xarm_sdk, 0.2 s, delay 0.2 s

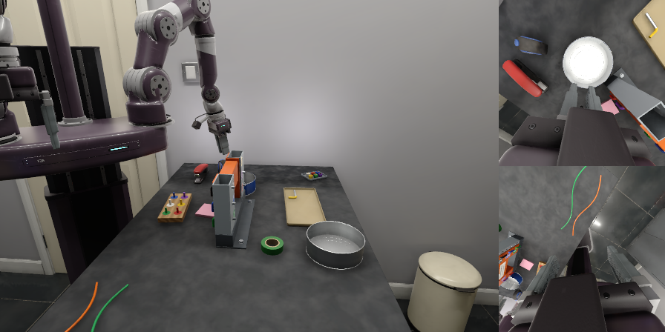R 330 -111 369, 0 0 -100, 0 -100 0, 94. L -15 470 169, 3 18 -98, 100 -8 2, 20. Base. Camera 927 -55 501, -77 53 -35, 57 82 -1
right.set_servo_cartesian([330.2, -111.0, 369.4, -180.0, 0.1, 0.0])
right.set_gripper_position(850)
left.set_servo_cartesian([-14.8, 469.5, 169.0, 178.9, -10.6, 85.5])
left.set_gripper_position(181)
base.move(0.0, 0.0, 0.0)

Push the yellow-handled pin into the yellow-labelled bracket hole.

right.set_servo_cartesian([330.6, -110.6, 369.4, -180.1, 0.0, 0.0])
left.set_servo_cartesian([-2.7, 553.5, 165.0, 180.6, -11.5, 120.3])
base.move(-0.1, 0.0, 0.0)
